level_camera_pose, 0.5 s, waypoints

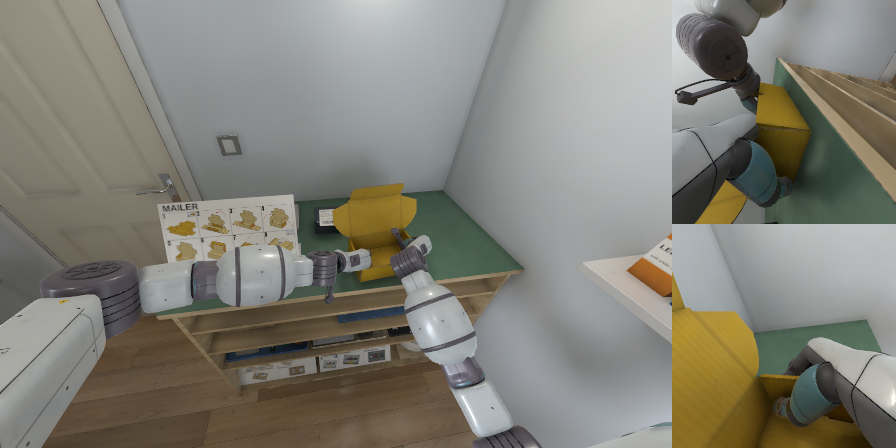R 278 618 655, -18 66 73, 95 -7 29, 7, tips 23 46 153, 30 74 155, 6 72 155. L 67 627 581, -5 66 75, -98 12 -18, 8, tips 19 -43 152, 29 -73 153, 6 -70 154. Base. Camera 1530, 0 62 79, 100 0 0
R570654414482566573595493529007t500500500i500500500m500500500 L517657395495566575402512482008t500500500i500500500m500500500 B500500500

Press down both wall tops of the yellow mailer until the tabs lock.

R570647412483570569595494529019t500492500i500507499m500509499 L516660396495560580402512485000t504491498i500501499m500502499
